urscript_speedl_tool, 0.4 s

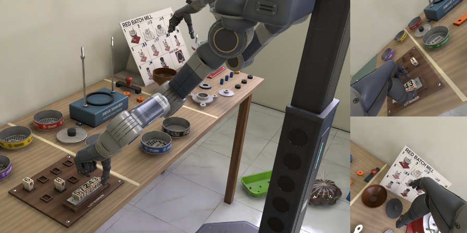R 58 491 1642, 0 100 0, -81 0 59, 96, tips 15 -12 123, 21 106 124, 4 106 125, -13 107 122, -28 104 102. L -180 689 874, 0 100 0, 85 0 -53, 25, tips 15 -19 124, 15 -74 126, 7 -44 66, -10 -41 58, -22 -41 53. Base. Camera 742, 3 48 88, 100 -7 0

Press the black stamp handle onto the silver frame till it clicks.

speedl(in_tool([0.000, 0.000, 0.000, 0.00, 0.00, 0.00]), a=5) # right
rq_move(0) # right
set_thumb([0.000, 0.000, 0.000]) # right
set_index([0.000, 0.000, 0.000]) # right
set_middle([0.000, 0.000, 0.000]) # right
set_ring([0.000, 0.000, 0.000]) # right
set_little([0.000, 0.000, 0.000]) # right
speedl(in_tool([-0.001, 0.001, -0.065, 0.00, 0.00, 0.00]), a=5) # left
rq_move(157) # left
set_thumb([0.000, 0.004, 0.000]) # left
set_index([0.000, -0.005, 0.000]) # left
set_middle([0.000, 0.001, 0.012]) # left
set_ring([0.000, 0.001, 0.012]) # left
set_little([0.001, 0.001, 0.009]) # left
set_base([0.000, 0.000, 0.000])
